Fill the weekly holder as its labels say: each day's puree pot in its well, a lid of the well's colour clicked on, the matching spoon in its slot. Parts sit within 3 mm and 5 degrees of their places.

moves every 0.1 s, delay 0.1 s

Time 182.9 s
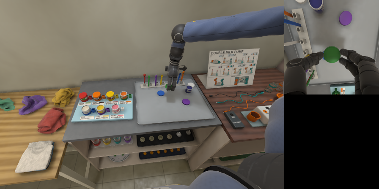C546 R546648415500600500495500400048t500464676i515534678m485534678e634528361 E485546

R443489494500497500500e460493523
R443493494e460498522
R443495495500498501500e458499521
R443498495500497501500e457500520
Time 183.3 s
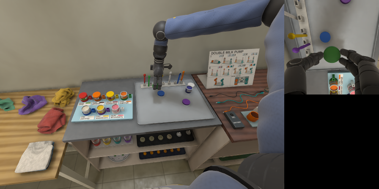C546 R522645413500600500498500400048t500464676i515534678m485534678e617523370 E485546

R442499494500497501500e455501519
R443500493500497501500e453504518
R444500494e454502515
R443501494501498501500e452504514
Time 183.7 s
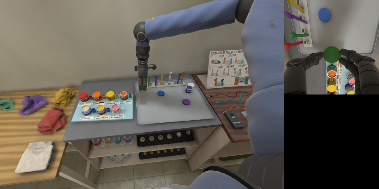C546 R498645411500600499503499400048t500464676i515534678m485534678e597523378 E485546

R444503495501497500500e452507513
R451505495500497500500e458507510
R458506495500498501500
R467507496
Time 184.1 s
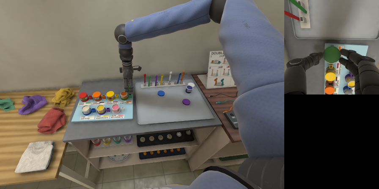C546 R475647409500600499506499400048t500464676i515534678m485534678e576523383 E485546

R476508497501499501500
R486508498
R493507498
hold
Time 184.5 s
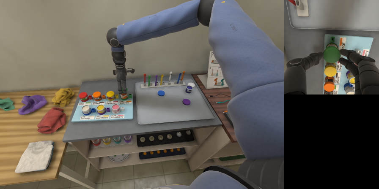C546 R466651408499600500507500400048t500464676i515534678m485534678e566527385 E485546

hold
R500499499
hold
R499499498
hold
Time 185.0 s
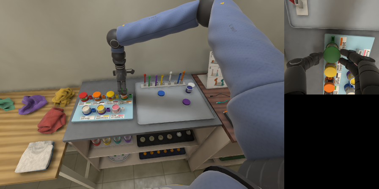C546 R466652408499600500507500400048t500464676i515534678m485534678e566528385 E485546

hold
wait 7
R500505499
R500510499
R500512499
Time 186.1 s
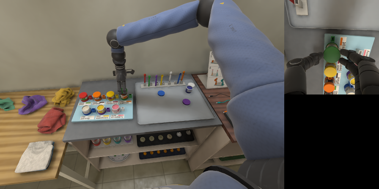C546 R466653408499600500507500400048t500464676i515534678m485534678e566528386 E485546

R499509499
R499507499
R499506498
R499504498
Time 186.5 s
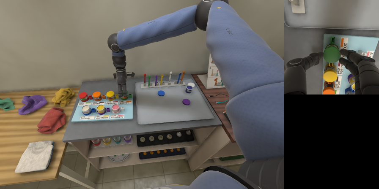C546 R466658408499600500507500400048t500464676i515534678m485534678e565531386 E485546

R499503499
R499502499
hold
hold
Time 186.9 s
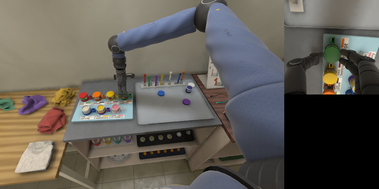C546 R466660408499600500507500400048t500464676i515534678m485534678e565533386 E485546

Rt500503499i500498500m500498500
R500498499t500501500i500499500m500499500
Rt500499500i500501500m500501500
Rt500498500i500502500m500502500
R499497499t500497500i500504500m500504500
R499494499t500496500i500505500m500505500
R499489500500500499500t500491500i500509500m500509500e496492499
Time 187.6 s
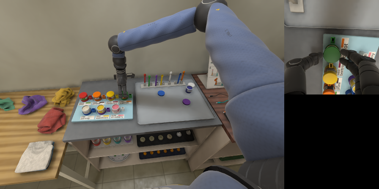C546 R466660408499600500507500400052t500462677i515536678m485537678e565533386 E485546

R499486504
R498488516
R498492526
R498497525
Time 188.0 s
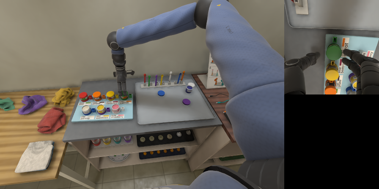C546 R466655412500600500507500400068t500454677i515545678m485545678e564529386 E485546

R498502517
R499506507
R499509500
R500511498
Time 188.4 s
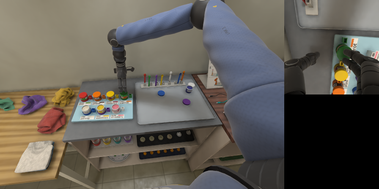C546 R466656420500600499507499400069t500453677i515545678m485545678e561530386 E485546

R500512498
R500516499i500501501
R500518499
R500518499i500502502m500502502
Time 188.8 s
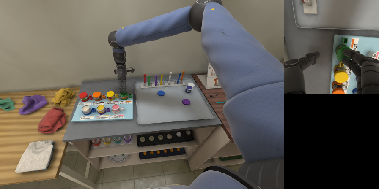C546 R465658420500600498508498400068t500453677i515544677m485544677e560533388 E485546

R500517499i500503503
Rm500503503
hold
R500515498
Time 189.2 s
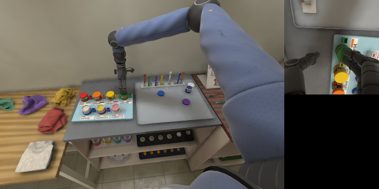C546 R465659421500600495508495400069t500453677i515545676m485545677e559533388 E485546

R500507498i500503504m500503503
R501497498506501500500m500503503e507494499
R507484497506503500500i500503503
R515472497504506500500m500501501
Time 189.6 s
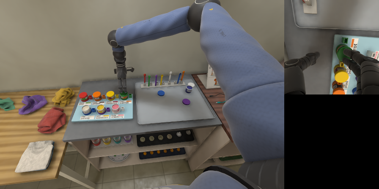C546 R465658421500600496507496400070t500453677i515546679m485546679e559532387 E485546

R529468498502509501500i500499499m500498499
R541473499501510500500i500498498
R549484499501510500500i500498498e544492492
R550490501500510500500
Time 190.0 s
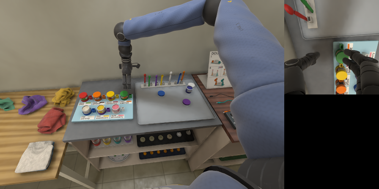C546 R478647420500600499496499400071t500453677i515546679m485546679e574526384 E485546

R551495501499511500500m500500499
R551497500499511499500
R551499500500510499500e541503488
R551501500500510500500e541503486
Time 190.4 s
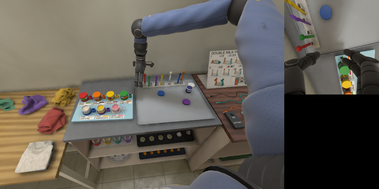C546 R502645421500600499478499403070t500453677i515546678m485546678e599525378 E485546

R551506499500511500500
R550511500499511499500
R546518500499510499500
R540525500500509500500e528516489
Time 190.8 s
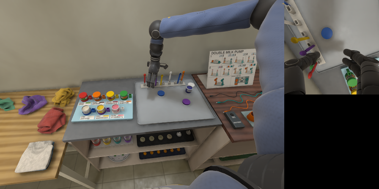C546 R522647422499600499464499407070t500453677i515546678m485546678e613527373 E485546

R530528499500509500500
R520529499500508499500
R510527499500506499500
R505522499501504500500
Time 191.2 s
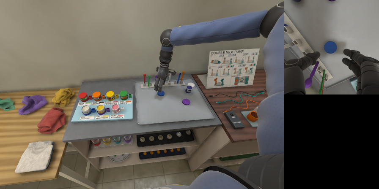C546 R536660422499600499452498412070t500453677i515546678m485546678e622534370 E485546

R502514499
R501508499
hold
hold
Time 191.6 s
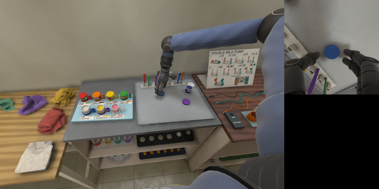C546 R537667422499600499449499414070t500453677i515546678m485546678e623539370 E485546

R499499499
hold
hold
hold
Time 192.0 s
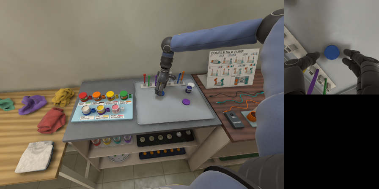C546 R537668422499600499449499414070t500453677i515546678m485546678e623539370 E485546

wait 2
R499503498t500505500i500495500m500495500
R499508498
R499511498t500505500i500495500m500495500
R499510499t500505500i500495500m500495500
R499506499t500505500i500495500m500495500e497503502
